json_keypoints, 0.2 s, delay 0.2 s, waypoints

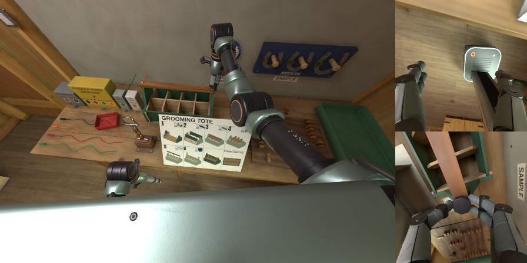R 675 -126 253, 1 0 -100, 90 -43 1, 26, tips 0 -22 145, 12 21 146, -12 21 147. L 251 255 29, 0 0 -100, 0 -100 0, 126, tips 0 75 145, 12 -74 147, -12 -74 147. Base. Camera 120 -4 742, 50 -3 -87, -6 -100 0
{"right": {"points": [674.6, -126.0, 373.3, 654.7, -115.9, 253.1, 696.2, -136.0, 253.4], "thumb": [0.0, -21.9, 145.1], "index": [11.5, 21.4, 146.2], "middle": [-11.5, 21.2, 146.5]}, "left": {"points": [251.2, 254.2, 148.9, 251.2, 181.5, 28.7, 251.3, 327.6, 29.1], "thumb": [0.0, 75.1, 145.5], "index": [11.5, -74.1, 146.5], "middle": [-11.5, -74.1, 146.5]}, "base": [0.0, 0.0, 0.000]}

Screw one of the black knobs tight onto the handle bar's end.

{"right": {"points": [675.1, -124.4, 373.3, 670.9, -109.8, 253.2, 680.2, -140.4, 253.4], "thumb": [0.0, 3.8, 134.2], "index": [11.5, 1.9, 139.2], "middle": [-11.5, 1.6, 139.8]}, "left": {"points": [250.9, 255.4, 148.8, 251.1, 182.0, 29.0, 251.2, 328.1, 28.5]}}
